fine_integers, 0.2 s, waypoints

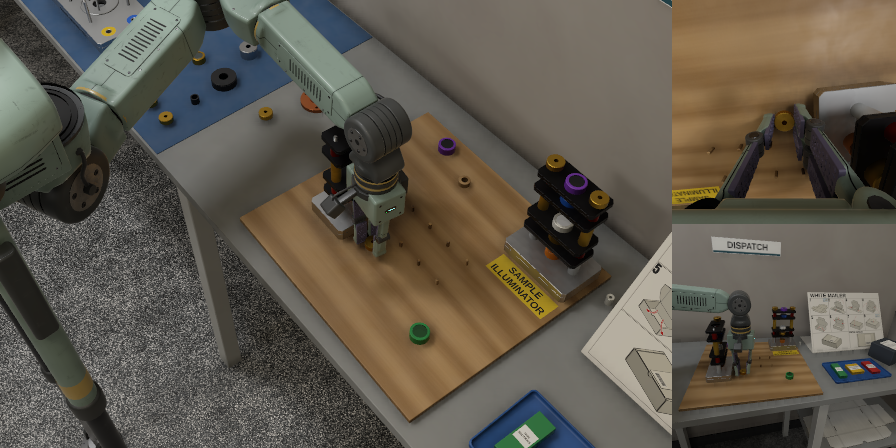R 579 -260 834, 0 0 -100, 21 98 0, 24. Base. Camera 35 -824 1909, 38 46 -80, 76 -65 -1
57921,-26000,83407,-3243,-31243,-69,2392,0,0,0

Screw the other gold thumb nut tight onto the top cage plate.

57921,-26000,84757,-3243,-31235,-68,0,-15,14,2
